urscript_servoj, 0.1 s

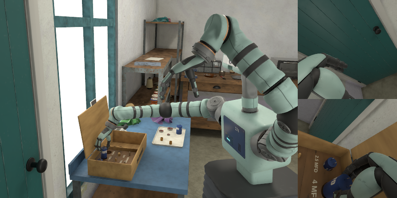R joints 65 55 -43 62 101 -68 2, 668 -314 104, 0 0 -100, 87 49 0, 27, tips 12 19 105, 18 58 105, 3 58 105. L joints 141 80 -78 81 145 -126 78, 465 290 568, 0 0 -100, -100 0 0, 81, tips 13 10 103, 18 -89 104, 3 -90 105. Torso joints 221. Base. Camera 683 955 758, -19 -94 -28, -98 19 3
servoj([1.1417, 0.9557, -0.7573, 1.0789, 1.7590, -1.1793, 0.0268]) # right
rq_move(171) # right
set_thumb([0.012, 0.019, 0.105]) # right
set_index([0.018, 0.058, 0.105]) # right
set_middle([0.003, 0.058, 0.105]) # right
servoj([2.4547, 1.3892, -1.3631, 1.4094, 2.5346, -2.1997, 1.3638]) # left
rq_move(0) # left
set_thumb([0.013, 0.010, 0.103]) # left
set_index([0.018, -0.089, 0.104]) # left
set_middle([0.003, -0.090, 0.105]) # left
set_torso([0.221])
set_base([0.000, 0.000, 0.0000])

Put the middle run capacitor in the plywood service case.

servoj([1.1344, 0.9515, -0.7562, 1.0737, 1.7549, -1.1708, 0.0179]) # right
rq_move(217) # right
set_thumb([0.013, 0.033, 0.101]) # right
set_index([0.017, 0.049, 0.103]) # right
set_middle([0.004, 0.053, 0.103]) # right
set_base([0.000, 0.000, 0.0002])
